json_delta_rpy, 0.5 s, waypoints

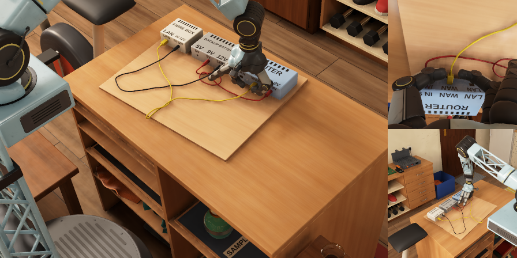R 725 -193 40, 0 3 -100, -19 98 3, 24, tips 0 -25 158, 30 123 159, 0 23 160, -30 120 162. Camera -302 -1199 1380, 43 54 -72, 73 -68 -8

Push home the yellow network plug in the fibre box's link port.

{"arm": {"position": {"x": -13.0, "y": 1.0, "z": 92.1}, "grip": 0.24, "thumb": {"thumb_x": 0.0, "thumb_y": -8.7, "thumb_z": 0.1}, "index": {"index_x": 0.0, "index_y": 1.8, "index_z": -1.6}, "middle": {"middle_x": 0.0, "middle_y": 8.1, "middle_z": 0.0}, "ring": {"ring_x": 0.0, "ring_y": 5.0, "ring_z": -5.0}}}
